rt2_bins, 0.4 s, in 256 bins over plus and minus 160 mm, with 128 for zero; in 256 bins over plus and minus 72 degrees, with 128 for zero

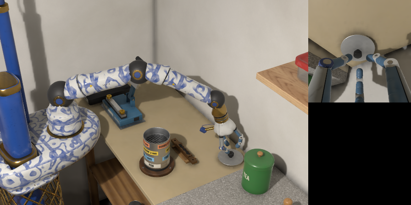R 567 -496 66, 23 -22 -95, 95 28 16, 40, tips 0 -29 146, 23 14 146, -24 14 146. Base. Camera -648 -1474 1333, 52 64 -56, 77 -64 -1

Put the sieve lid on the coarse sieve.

0 127 126 121 128 128 128 178 128 128 128 128 128 128 128 128 128 128 128 128
